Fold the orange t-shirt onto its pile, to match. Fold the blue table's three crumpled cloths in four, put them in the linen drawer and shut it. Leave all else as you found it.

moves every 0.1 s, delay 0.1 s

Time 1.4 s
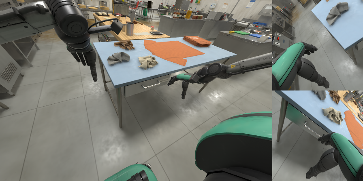C546 R566589342500600500458501591096t515488623i521606624m504606625r487607622l472604602e596481266 L458556332500600500543500410096t515512623i521394624m504394625r487393622l472396602e403529257 E474534

hold
B500499500
B501496500
B502491500
B503486500
B505481500
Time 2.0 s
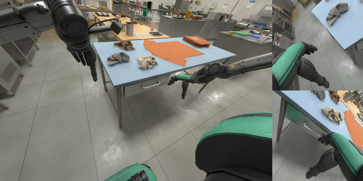C545 R566589343501600500458500591096t515488623i521606624m504606625r487607622l472604602e597481267 L458556332500600500543500410096t515512623i521394624m504394625r487393622l472396602e405529258 E474534

B506476500
B507472500
B507468501
R501500500 B508464501
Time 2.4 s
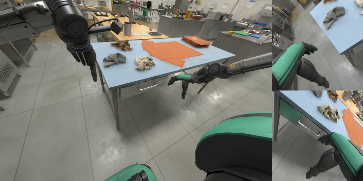C545 R566589342500600500458501591096t515488623i521606624m504606625r487607622l472604602e598481267 L458556332500600500543500410096t515512623i521394624m504394625r487393622l472396602e405529258 E474534

B509460500
B510456500
B511452500
B512448500
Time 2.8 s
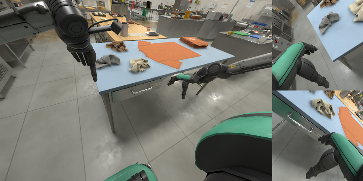C545 R566589343500600500458501591096t515488623i521606624m504606625r487607622l472604602e599481268 L458556332500600500543500410096t515512623i521394624m504394625r487393622l472396602e406529259 E474534

L501499500 B513445500
B514442501
B514440501
B515437501
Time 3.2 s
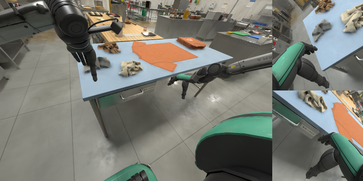C545 R566589343500600500458501591096t515488623i521606624m504606625r487607622l472604602e599481268 L458556332500600500543500410096t515512623i521394624m504394625r487393622l472396602e406529259 E474534

B515434500
B516432500
B516430500
B517428501
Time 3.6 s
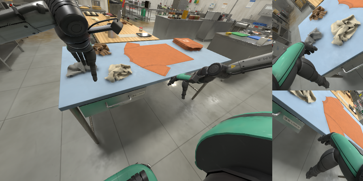C546 R566589342500600500458501591096t515488623i521606624m504606625r487607622l472604602e599481268 L458556332500600500543500410096t515512623i521394624m504394625r487393622l472396602e407529259 E474534

B517427501
B517427501
L500500500 B517426500
B517425500
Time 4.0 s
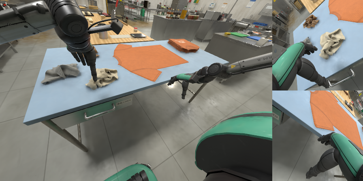C546 R566589342500600499458501591096t515488623i521606624m504606625r487607622l472604602e600481268 L458556332500600500543500410096t515512623i521394624m504394625r487393622l472396602e407528259 E474534

B517425500
B517425501
B518425501
B517426501
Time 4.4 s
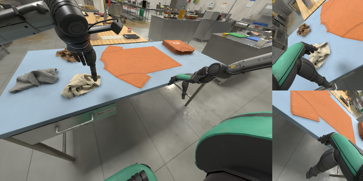C546 R566589342500600500458501591096t515488623i521606624m504606625r487607622l472604602e599481268 L458556332500600500543500410096t515512623i521394624m504394625r487393622l472396602e407529259 E474534

B517428500
B516429500
B516430500
B516432501
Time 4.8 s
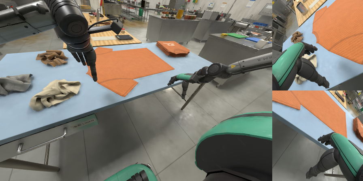C546 R566589342500600499458501591096t515488623i521606624m504606625r487607622l472604602e599481268 L458556332500600500543500410096t515512623i521394624m504394625r487393622l472396602e407529259 E474534

B516435501
B515437501
B514439500
B513442500
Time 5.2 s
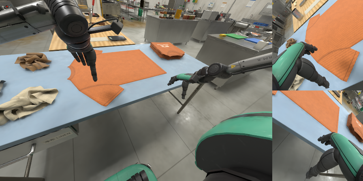C546 R566590342500600499458501591096t515488623i521606624m504606625r487607622l472604602e596481266 L458556332500600500543500410096t515512623i521394624m504394625r487393622l472396602e403528257 E474534

B512446500
B512449501
B511453501
B510457500
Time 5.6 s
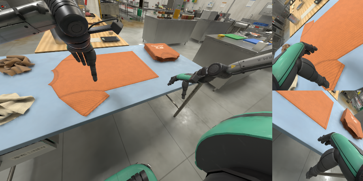C546 R566589342500600499458501591096t515488623i521606624m504606625r487607622l472604602e598481267 L458556332500600500543500410096t515512623i521394624m504394625r487393622l472396602e405529258 E474534

B509461500
B508464500
B507468500
B506473500
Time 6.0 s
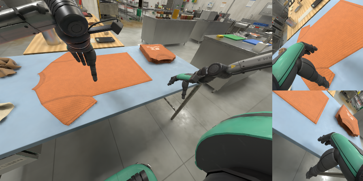C546 R566589342500600499458501591096t515488623i521606624m504606625r487607622l472604602e597481267 L458556332500600500543500410096t515512623i521394624m504394625r487393622l472396602e405529258 E474534

B506478500
B505482500
B503486500
B502491500
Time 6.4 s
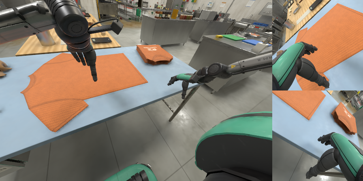C546 R566589342500600499458501591096t515488623i521606624m504606625r487607622l472604602e596481266 L458556332500600500543500410096t515512623i521394624m504394625r487393622l472396602e403528257 E474534

hold
hold
hold
R499498499 L499498499
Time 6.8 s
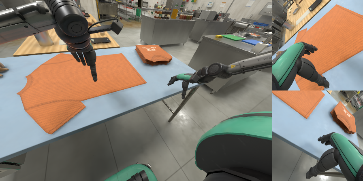C546 R566589342500600499458501591096t515488623i521606624m504606625r487607622l472604602e596481266 L458556332500600500543500410096t515512623i521394624m504394625r487393622l472396602e403528257 E474534

R501493500e499492500 L501492499e503504501
R501485500e498483500 L502483499501500500500e507504500
R501477500501500500500e498476500 L501476499e510498498
R500473499e498473499 L501473498e511493498
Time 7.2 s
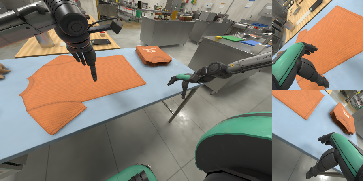C545 R565589344500600499458501591096t515488623i521606624m504606625r487607622l472604602e595481266 L457555332500600500543500410096t515512623i521394624m504394625r487393622l472396602e404532258 E474534

R500472499e497473499 L500473499500500501500e511490498
R500476500e498475500 L500477500e510489497
R500480500e499478502 L500481501e508488496
R500482500e500479503 L500482501e507487496
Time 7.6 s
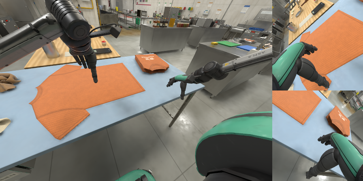C542 R563589349500600500457500590096t515488623i521606624m504606625r487607622l472604602e592480272 L455555337499600501543501410096t515512623i521394624m504394625r487393622l472396602e407540262 E474534

R500481500e500479503 L500482500e507488496
R500480500e500479502 L500480500e508488496
R500480500e499478502 L500480500e509488496
R500480500e498478502 L500480500e510489497
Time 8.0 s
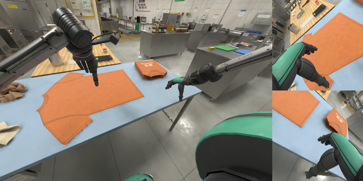C540 R560591353500600500457500590096t515488623i521606624m504606625r487607622l472604602e589481277 L453558342499600501543501410096t515512623i521394624m504394625r487393622l472396602e409545264 E474534

R500482500e499480503 L500483501e510492497
R500488500e501484506 L499489501e510496496
R500496500499500500500e501492506 L500496501500500499500e509504498
L500501500e505506500
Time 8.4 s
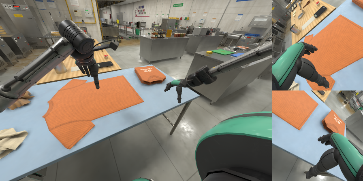C538 R559594357500600500457500590096t515488623i521606624m504606625r487607622l472604602e588484282 L451561345499600500543501410096t515512623i521394624m504394625r487393622l472396602e410551266 E474534

hold
hold
hold
E502501
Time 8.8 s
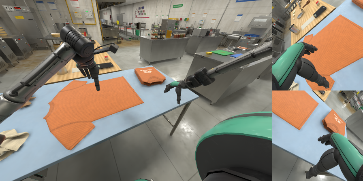C538 R559595357500600499457501590096t515488623i521606624m504606625r487607622l472604602e588485282 L451562345500600500543500410096t515512623i521394624m504394625r487393622l472396602e411554265 E474534

E519510
E548526
E577542
E592549
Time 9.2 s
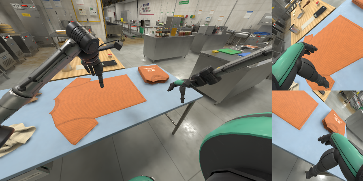C542 R572594350500600499467501594096t515488623i521606624m504606625r487607622l472604602e593483273 L464561350500600500534500406096t515512623i521394624m504394625r487393622l472396602e416552275 E480537

L500499500 E584545
E556530
hold
hold
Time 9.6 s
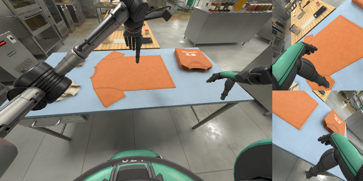C552 R607590322500600499498501600096t515488623i521606624m504606625r487607622l472604602e602480243 L504557356500600500502500400096t515512623i521394624m504394625r487393622l472396602e435549300 E499547

hold
hold
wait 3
R501499501501500500500
R503498504503501500500
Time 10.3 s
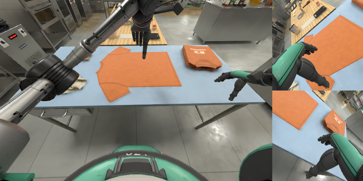C553 R609590320500600499501501600096t515488623i521606624m504606625r487607622l472604602e602479240 L507557356500600500500500400096t515512623i521394624m504394625r487393622l472396602e436548302 E500548

R508497508505502499500
R512496512507503498500
R516496515509505498500
R519496518511506498500e523525483
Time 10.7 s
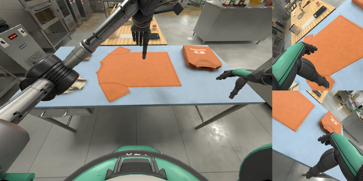C553 R612589323501600506503494600096t515488623i521606624m504606625r487607622l472604602e606482238 L507557356500600500500500400096t515512623i521394624m504394625r487393622l472396602e436548302 E500548

R521497519511507498500e526532483
R521500519510508498500e525537485
R520504520509509498500e524542488
R517509520507509498500e523549491
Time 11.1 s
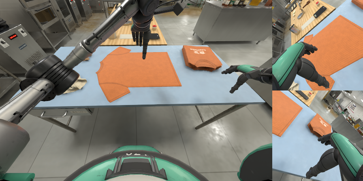C553 R621588332506598521513479597096t515488623i521606624m504606625r487607622l472604602e616495232 L507557356500600500500500400096t515512623i521394624m504394625r487393622l472396602e436549302 E500548

R511513521505509499500e520552496
R503518521502507500500e516556502
R494521522499505501500e512558507
R483522523496503501500e507555514
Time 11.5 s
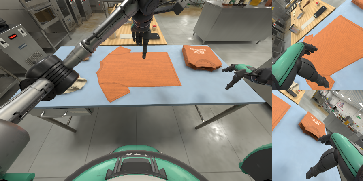C553 R626595342510596526525472593096t515488623i521606624m504606625r487607622l472604602e625522231 L507557356500600500500500400096t515512623i521394624m504394625r487393622l472396602e436548302 E500548

R473521525494500502500
R464522524492497502500
R457516524492494502500e492541529
R452512522492492503500e489534530
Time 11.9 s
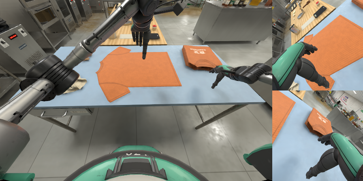C553 R613604352506598517524482595096t515488623i521606624m504606625r487607622l472604602e624543242 L507557356500600500500500400096t515512623i521394624m504394625r487393622l472396602e436548302 E500548

R450507520492490502500e486529532
R451504516492489502500e485524530
R455501514494489501500e486518526
R461499511495490501500
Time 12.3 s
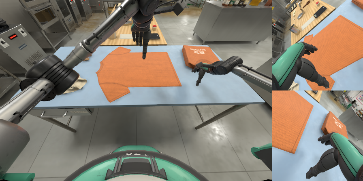C553 R595607359502600506512493599096t515488623i521606624m504606625r487607622l472604602e619552252 L507557356500600500500500400096t515512623i521394624m504394625r487393622l472396602e436549302 E500548

R469498507496492501500
R479497504497494501500
R488498502
R495499501500499500500
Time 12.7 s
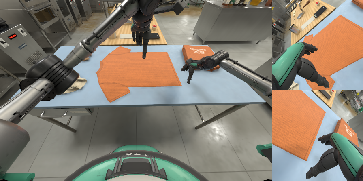C553 R581606363500600500500500600096t515488623i521606624m504606625r487607622l472604602e614556260 L507557356500600500500500400096t515512623i521394624m504394625r487393622l472396602e437548302 E500548

hold
hold
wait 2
R501499499
hold
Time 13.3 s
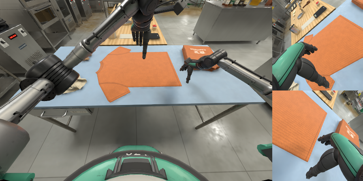C553 R580606363500600500499500600096t515488623i521606624m504606625r487607622l472604602e614556260 L507557356500600500500500400096t515512623i521394624m504394625r487393622l472396602e436548302 E500548

hold
Lm500501500r500501500
Rt500506501i500494501m500494500r500494500l500496502 L498501499t500494501i500506501m500506500r500506500l500504502
R500500501t500511501i500489501m500488500r500488500l500491504 L495503498t500489501i500511501m500512500r500512500l500509504e492497500
R500502501t500511501i500488501m500488500r500488500 L490506496t500489501i500512501m500512500r500512500e485496499
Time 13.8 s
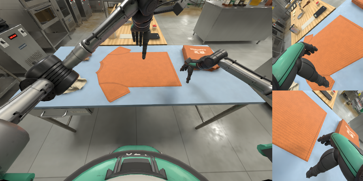C553 R580606363500600500499500600090t515494624i521599626m504600625r488600622l472600605e614556260 L506557356500600500500500400090t515506624i521401625m504400625r488400622l472400605e435548302 E500548

R499503501t500512500i500488500m500488500r500488500 L486508495t500488500i500512500m500512500r500512500e482500497
R498504501t500512500i500489500m500488500r500488500l501495503 L483511494t500488500i500511500m500512500r500512500l501505503
R498504501t500512500i500489500m500488500r500488500l501490503 L480514493t500488500i500511500m500512500r500512500l501510503
R499505501t500511500i500490500m500489500r500489500l501488502 L477518492t500493500i500506500r500507500l500510503
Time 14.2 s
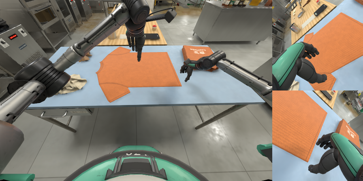C553 R580608364500600500499500600060t515509624i521584626m504584625r488584622l473591608e614557261 L499562354500600501500501400060t515491624i521416626m504416625r488416622l473409608e427551300 E500548

R499506502t500508500i500497500m500499500r500495500l500490501 L475520490t500491500i500504500m500502500r500505500l500510501
R499507502t500499500i500499500m500499500l500498500 L474522490t499500500m500502500r500502500l500502500
R499507502500499500500t500502500i500498500m500497500r500499500l500497500 L473524490499499501500t500497500i500504500m500504500r500503500l500504500
R499508502t500509499i500494499m500496499l500497500 L473527489t500493499i500505499m500503499l500503500
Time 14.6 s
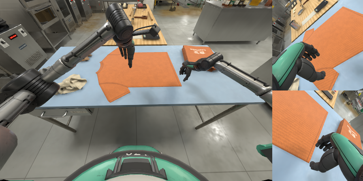C553 R580611364500600500499500600050t515514625i521579626m504580625r488579622l473582609e613558262 L488572350500600500500500400051t515486625i521421626m504421625r488421622l472417609e415557294 E500548

R499508502t500501500i500498500m500498500l500498500 L473529489t501480497i500511499m500505499r500502500
R499508502t500505500i500497500m500498500r500499500l500499500 L474531489t500501500i500501500m500500501
R498508502t500497500i500501500m500499500 L474531490t500506501m500500501e472509477
R498509503 L476532490e473507477
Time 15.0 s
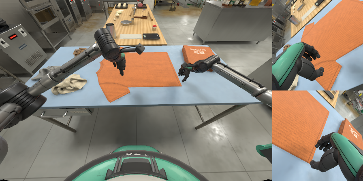C553 R579615365500600500498500600041t515520624i521575625m504576625r488578622l473580609e612560263 L477585345499600500501500400041t515480624i521425625m504423626r488422622l472420609e403563285 E500548

R499508503 L477533490i500498500e478511475
R499508503 L479534490
R499507503 L481533491
R499508502 L483533492
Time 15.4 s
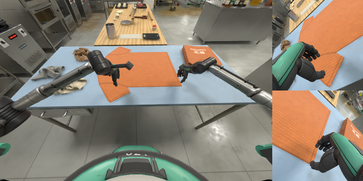C553 R579618367500600500498500600045t515517624i521576625m504576625r488578622l473580609e610562264 L467599342499600500501500400045t515483625i521423625m504423626r488422622l472420609e394567274 E500548

R499507502 L485532493
R499507502 L487531493499500499500
R499506502 L488530494
R499506502 L490528495
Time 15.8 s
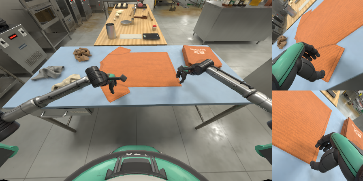C553 R578621368500600500498500600045t515517624i521576625m504576625r488578622l473580609e609563264 L462611339500600499501499400045t515483625i521423625m504423626r488422622l472420609e391568269 E500548

R499505501 L492524496
R500504501 L494520496
R500503501 L495517497
R499502501 L497512498
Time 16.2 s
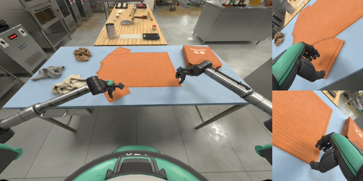C553 R578623368500600500498500600045t515517624i521576625m504576625r488578622l473580609e608564265 L459622337500600499501499400045t515483625i521423625m504423626r488422622l472420609e388570263 E500548

R499501500 L498507499
hold
hold
hold
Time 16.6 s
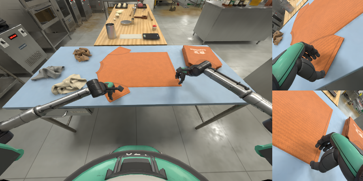C553 R578624368500600500498500600045t515517624i521576625m504576625r488578622l473580609e608564265 L458624337500600499501499400045t515483625i521423625m504423626r488422622l472420609e388570263 E500548

R500500500
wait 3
R500500500 L500500500
R500502501 L500502500
R500504502 L500504500
R500506502 L500506500
R500507502 L499507501
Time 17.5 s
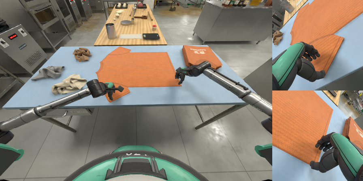C553 R578625369500600500498500600045t515517624i521576625m504576625r488578622l473580609e607565266 L458625337500600499501499400045t515483625i521423625m504423626r488422622l472420609e388571262 E500548

R500508502 L499508501
R500508502 L500508500
R500508502 L500508500
R500507503 L499507500
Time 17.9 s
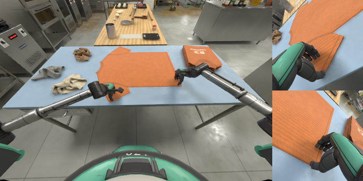C553 R578629370500600500498500600045t515517624i521576625m504576625r488578622l473580609e606566267 L458628337500600499501499400045t515483625i521423625m504423626r488422622l472420609e389572262 E500548

R500506503 L499506500
R500504502 L500505500
R500503500 L500503500
hold
